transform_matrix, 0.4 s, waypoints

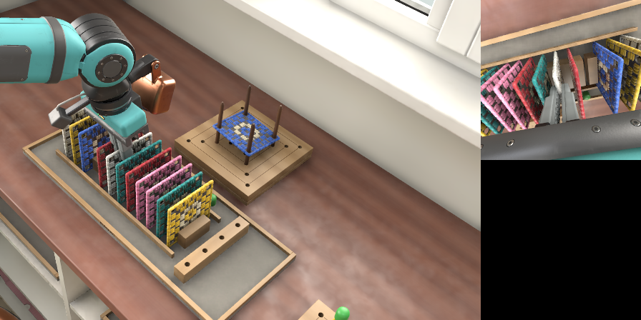R 483 -170 901, 15 -2 -99, 16 99 0, 5. Camera -34 -667 1593, 64 33 -70, 55 -83 11
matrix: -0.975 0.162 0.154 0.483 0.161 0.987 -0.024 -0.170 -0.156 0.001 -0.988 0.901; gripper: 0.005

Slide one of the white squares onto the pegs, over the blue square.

matrix: -0.975 0.163 0.153 0.483 0.162 0.987 -0.024 -0.170 -0.155 0.001 -0.988 0.929; gripper: 0.000
